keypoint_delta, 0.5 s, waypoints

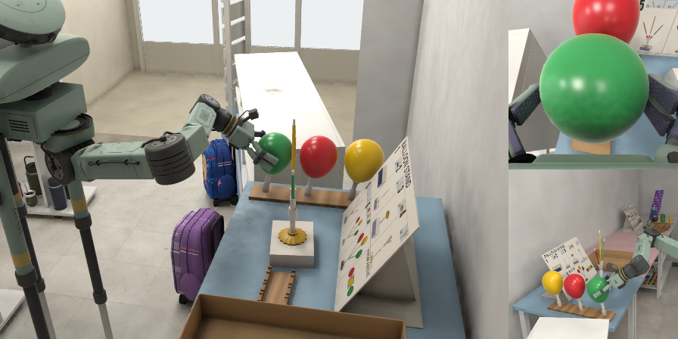R 49 736 1418, 81 58 -3, -6 3 -100, 120. Base. Camera 877, -1 48 87, 100 2 0

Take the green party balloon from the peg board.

R504502500498500481501499519 B500499500
